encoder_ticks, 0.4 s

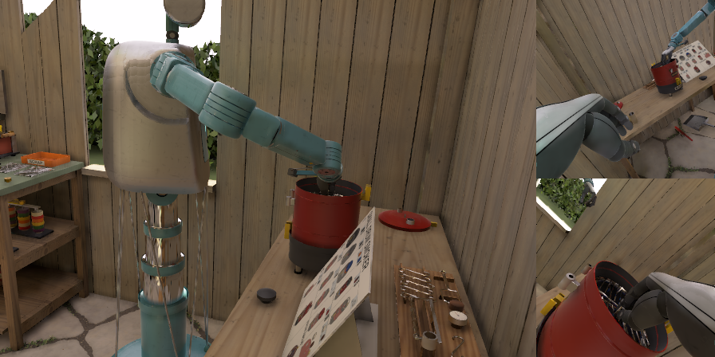R joints 69 73 -91 93 144 -36 -83, 453 -298 1029, 16 28 -95, 44 84 33, 0, tips 15 46 122, 21 54 125, 5 52 125. L joints -38 36 56 125 105 -81 -34, 239 379 1092, 4 -41 -91, -84 48 -26, 21, tips 15 -29 125, 21 -64 125, 4 -65 125. Torso joints 439. Base. Camera 44 -1378 1401, 21 94 -27, 98 -20 6
2838,2876,1008,3112,3692,1641,1100,0,15,46,122,21,54,125,5,52,125,1615,2457,2684,3469,3241,1124,1665,21,15,-29,125,21,-64,125,4,-65,125,439,0,0,2048

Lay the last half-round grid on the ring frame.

2833,2875,1008,3110,3693,1643,1095,0,16,50,121,20,46,123,5,50,124,1615,2457,2683,3469,3241,1124,1664,21,15,-29,124,21,-64,125,4,-65,125,439,0,0,2048
